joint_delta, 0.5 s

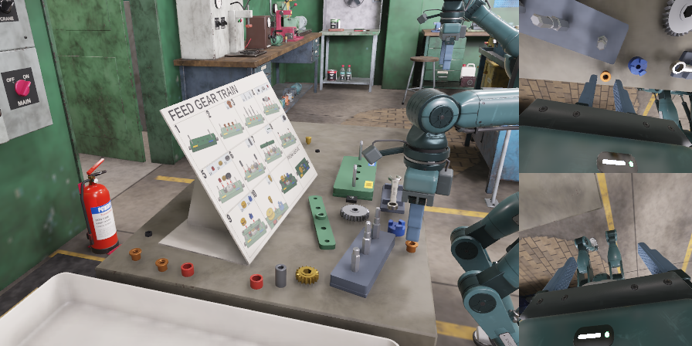R joints 129 40 -93 116 -54 97 -103, 328 -129 1084, 0 0 -100, 0 -100 0, 110. L joints 113 75 -118 57 -82 89 -27, 417 646 907, 0 0 -100, -12 -99 0, 31. Torso joints 315. Base. Camera 477 1305 1274, 29 -87 -39, -95 -31 -2

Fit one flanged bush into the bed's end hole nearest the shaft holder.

L490497498498503494505500 B500500500
